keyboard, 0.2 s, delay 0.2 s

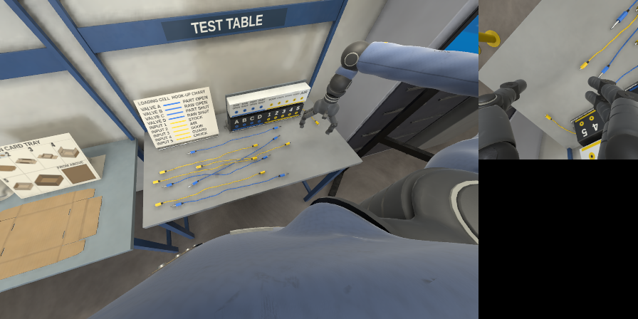R 411 643 617, 1 100 1, -90 0 43, 113, tips 0 -71 177, 15 65 178, -15 65 178. Base. Head -17 57. Camera 841, 0 84 54, 100 0 0

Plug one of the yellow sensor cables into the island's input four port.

> a21 r19 s7 q9 x28 thumb 0 5 0 index 0 -8 -1 middle 0 -7 -1
